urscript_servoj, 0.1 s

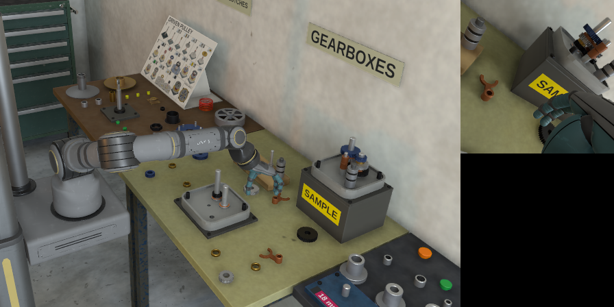R joints 87 60 83 99 -84 49 39, 516 -247 107, 0 1 -100, 93 -37 0, 68, tips 13 -1 104, 20 80 105, 5 79 105. Torso joints 538. Base. Camera -259 -1198 947, 49 71 -51, 84 -53 6
servoj([1.5245, 1.0541, 1.4463, 1.7225, -1.4610, 0.8465, 0.6826])
rq_move(39)
set_thumb([0.013, -0.001, 0.104])
set_index([0.020, 0.080, 0.105])
set_middle([0.005, 0.079, 0.105])
set_torso([0.538])
set_base([0.000, 0.000, 0.0000])

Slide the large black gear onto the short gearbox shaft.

servoj([1.3705, 1.1595, 1.3373, 1.4412, -1.4629, 0.8365, 0.5708])
set_middle([0.005, 0.080, 0.105])
set_base([0.000, 0.000, -0.0002])
